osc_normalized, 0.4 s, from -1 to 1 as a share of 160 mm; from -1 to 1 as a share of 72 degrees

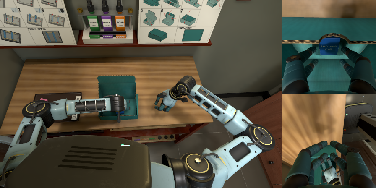R 401 -227 906, 1 34 -94, -99 11 3, 6, tips 18 -11 131, 19 11 131, -19 11 131, -19 -11 131. L 457 -10 811, 38 0 -93, 2 100 1, 61, tips 19 38 131, 19 -39 132, -19 -37 131, -19 38 131. Base. Camera 89 -58 1637, 47 -9 -88, -8 -100 6

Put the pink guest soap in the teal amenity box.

[0.000, 0.000, 0.000, 0.000, 0.000, 0.000, 0.90, 0.000, 0.000, 0.000, 0.000, 0.000, 0.000, 0.000, 0.000, 0.000, 0.000, 0.000, 0.000, -0.189, 0.133, 0.469, 0.000, 0.000, 0.000, 0.18, 0.000, -0.056, -0.004, 0.000, 0.071, -0.010, 0.000, 0.085, -0.006, 0.000, -0.085, -0.006, 0.000, 0.000, 0.000]
